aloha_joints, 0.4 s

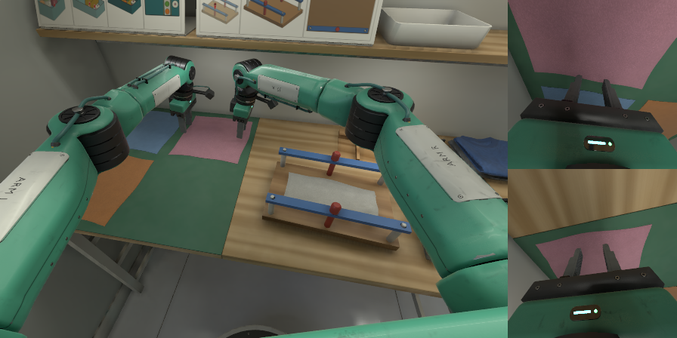R joints 90 7 -95 48 -82 79 -33, 777 -28 46, 5 13 -99, -96 30 0, 40. L joints 89 3 -96 22 87 -87 -87, 841 177 39, 4 13 -99, -96 29 0, 40. Torso joints 540. Base. Head -6 46. Camera 137 -8 512, 69 -7 -72, -10 -99 0
[1.550, 0.053, -1.673, 0.390, 1.516, -1.511, -1.523, 0.37, 1.574, 0.130, -1.661, 0.843, -1.439, 1.379, -0.568, 0.37, 0.540, 0.000, 0.000, 0.000, -0.100, 0.800]

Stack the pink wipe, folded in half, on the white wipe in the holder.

[1.550, 0.051, -1.673, 0.388, 1.516, -1.510, -1.523, 0.37, 1.574, 0.133, -1.661, 0.845, -1.440, 1.378, -0.570, 0.37, 0.540, 0.000, 0.000, 0.000, -0.098, 0.799]
